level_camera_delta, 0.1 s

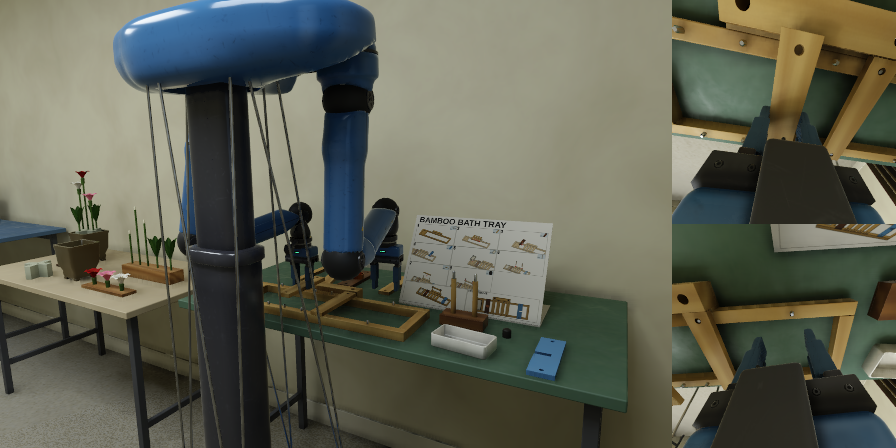R 138 414 1330, 0 100 0, 91 0 -41, 56. L -115 430 1416, 0 100 0, 85 0 -52, 39. Base. Camera 1306, 0 17 99, 100 2 0

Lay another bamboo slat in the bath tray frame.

R500500500 L493500497500500500490 B500500500
